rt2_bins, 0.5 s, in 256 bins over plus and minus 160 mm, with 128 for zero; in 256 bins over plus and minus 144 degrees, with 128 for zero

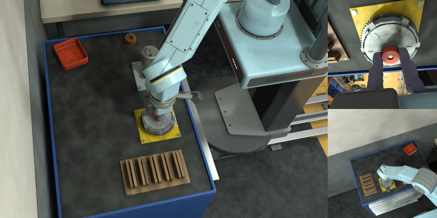R 487 319 64, 0 0 -100, 10 -99 0, 24. Camera 653 800 935, -18 -49 -85, -97 23 7

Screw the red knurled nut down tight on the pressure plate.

0 136 123 128 128 128 73 254
